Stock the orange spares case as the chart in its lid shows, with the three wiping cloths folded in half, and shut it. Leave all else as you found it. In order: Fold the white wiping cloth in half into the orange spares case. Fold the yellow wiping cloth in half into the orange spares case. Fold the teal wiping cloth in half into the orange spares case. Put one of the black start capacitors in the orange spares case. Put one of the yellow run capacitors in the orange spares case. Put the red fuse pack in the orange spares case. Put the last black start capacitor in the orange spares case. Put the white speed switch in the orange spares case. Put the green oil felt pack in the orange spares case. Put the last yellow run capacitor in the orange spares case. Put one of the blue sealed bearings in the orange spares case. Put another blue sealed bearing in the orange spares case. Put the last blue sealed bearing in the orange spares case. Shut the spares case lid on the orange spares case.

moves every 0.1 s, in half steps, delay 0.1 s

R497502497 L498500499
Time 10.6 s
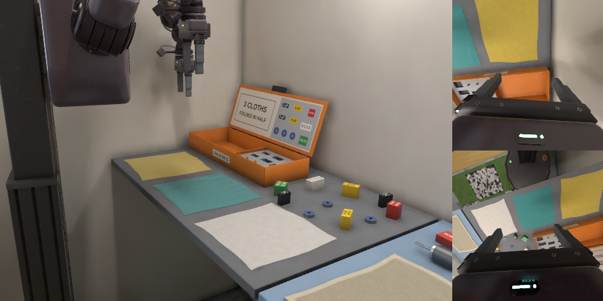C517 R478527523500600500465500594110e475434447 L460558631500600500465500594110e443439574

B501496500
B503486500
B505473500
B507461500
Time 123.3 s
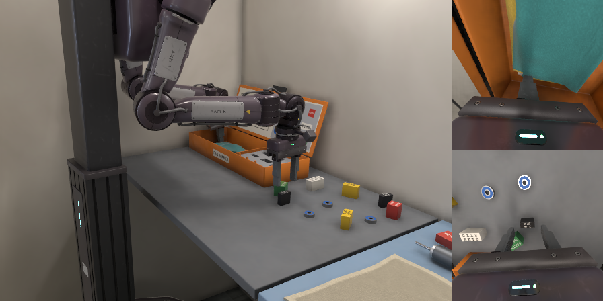C517 R543603517500600500421500439056e458547485 L494615672504594532414520453000e423549598

L508500507
L505502504
hold
L500502500
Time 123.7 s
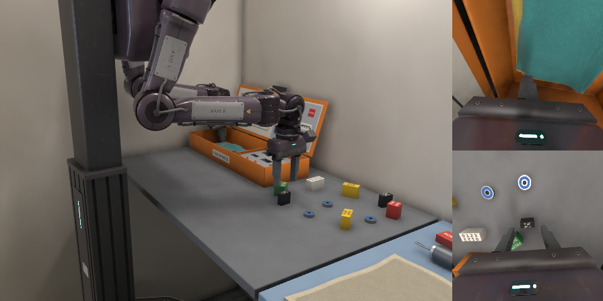C517 R543603517500600500421500439056e458547485 L496615673504594532414520453000e425549600

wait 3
L498496499
L498492499
L498490499
L497490497
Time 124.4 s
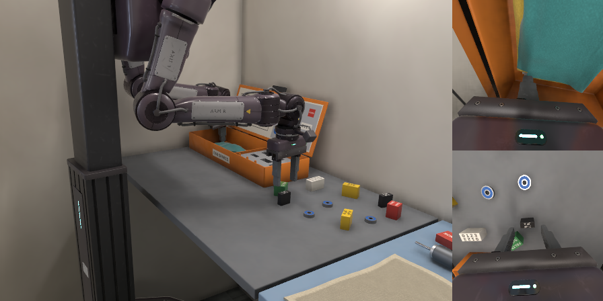C517 R543603517500600500421500439056e458547485 L496614673505594532414520453000e425549600

L495490496
L495492496
L497494495499500502500
L495494493
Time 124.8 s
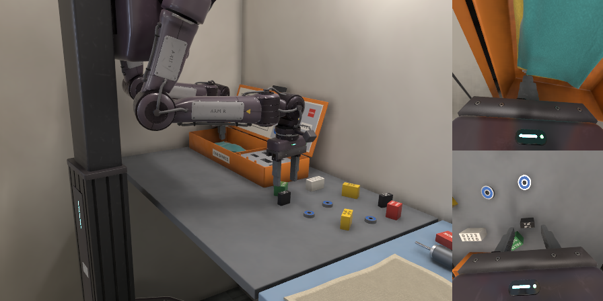C517 R543603517500600500421500439056e458547485 L495612672505594532414520453000e423549599

L494494492499500502500
L492498491496500502500
L492498491
L492498491499498502500
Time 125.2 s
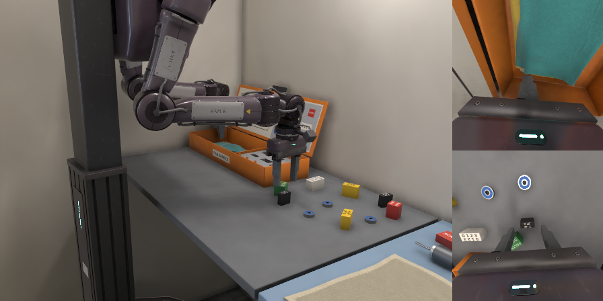C517 R543603517500600500421500439056e458547485 L494611671503595531414518453000e422549599

L491500492499498502500
L491500492
L491500489497500500500
L491498489
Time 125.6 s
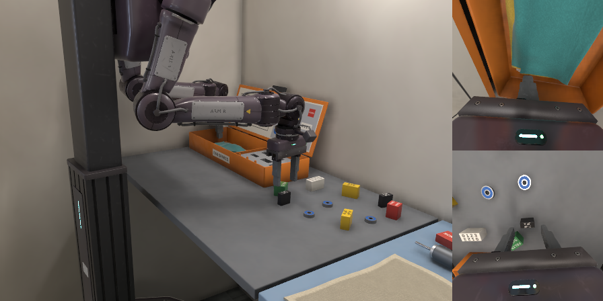C517 R543603517500600500421500439056e458547485 L493610669502595530414517452000e421549598

L492500491499500502500
L491502492499500502500
L491502492497498500500
L492502491496498502500
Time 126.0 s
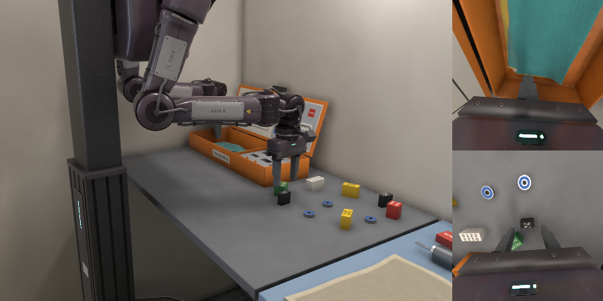C517 R543603517500600500421500439056e458547485 L491610667502596528414515452000e419550597

L492504491
L491506492499500502500
L491508492497500503500
L492508491
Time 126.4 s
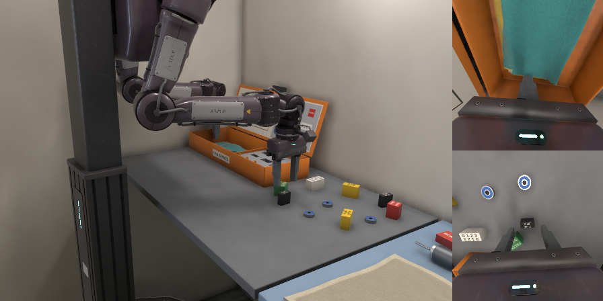C517 R543603517500600500421500439056e458547485 L489610665500597526414513451000e419550597

L494508492499500502500
L492510493499500502500
L491510492497498503500
L491508492
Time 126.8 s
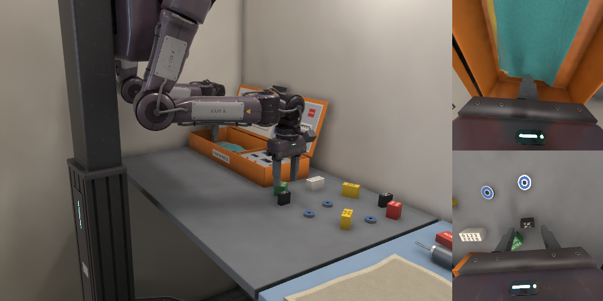C517 R543603517500600500421500439056e458547485 L487612664498597524414511450000e418550596

L492506493499500502500
L491506492499500502500
L491506492499500502500
L490506494499500502500
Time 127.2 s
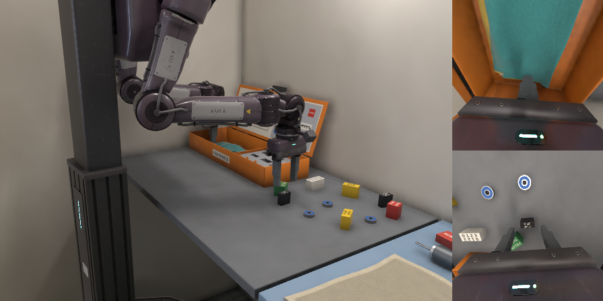C517 R543603517500600500421500439056e458547485 L486613662497597523414509450000e417550596

L491506495
L491504495
L490504494
L490504494
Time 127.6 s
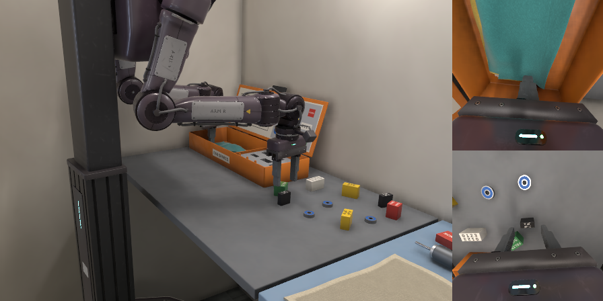C517 R543603517500600500421500439056e458547485 L484614661496597522414508450000e416550595

L490504494
L490504494
L490504494
L490502494
